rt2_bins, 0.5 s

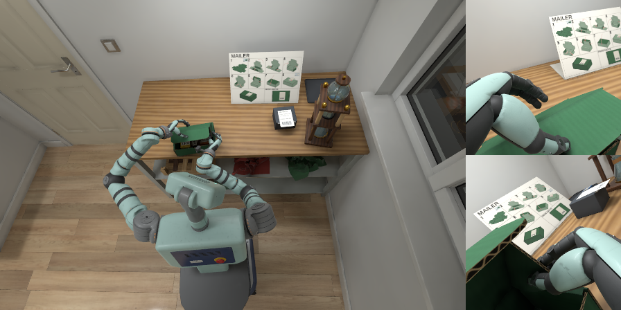R 602 -33 953, 95 27 -16, 27 -96 0, 1, tips 13 31 105, 17 42 105, 3 47 104. L 582 87 1038, 0 -65 -76, -99 11 -9, 54, tips 13 -6 105, 18 -73 105, 4 -73 105. Base. Camera -102 -179 2001, 47 4 -88, -7 -99 -8

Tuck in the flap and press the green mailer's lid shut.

0 111 127 128 127 130 133 219 129 118 130 128 138 129 128 133 128 130 128 109 127 107 129 83 128 128 128 128 128 128 128 128 128 128 128 128
